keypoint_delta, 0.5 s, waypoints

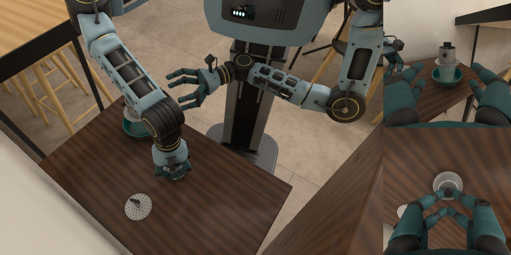R -78 609 314, -1 100 0, 98 1 18, 10, tips 19 -11 131, 19 15 131, -19 6 128, -19 -6 128. L -70 537 537, -92 7 -38, -38 -1 93, 86, tips 19 51 131, 19 -51 131, -19 -51 131, -19 52 131. Base. Camera 654, -4 80 60, 100 5 0

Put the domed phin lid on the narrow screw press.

R499416502510500501491500498t500512495i500481492m500492496r500507496 L500500500498500504502500496t500500500i500500500m500500500r500500500 B500500500
